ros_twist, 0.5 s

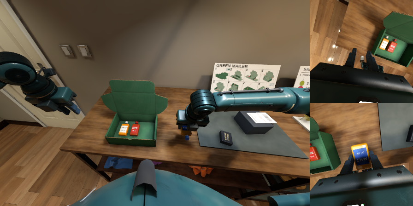R 387 -168 132, 27 -4 -96, -15 -99 0, 45. L 427 310 228, 26 0 -97, 1 -100 0, 30. Base. Camera 113 -6 531, 75 -5 -66, -7 -100 0

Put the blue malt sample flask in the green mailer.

right_twist: {linear: {x: 0.051, y: 0.225, z: -0.006}, angular: {x: -0.01, y: 0.00, z: 0.01}}
right_gripper: {position: 0.037}
left_twist: {linear: {x: 0.000, y: 0.000, z: 0.000}, angular: {x: 0.00, y: 0.00, z: 0.00}}
left_gripper: {position: 0.030}
cmd_vel: {linear: {x: 0.000, y: 0.000}, angular: {z: 0.000}}
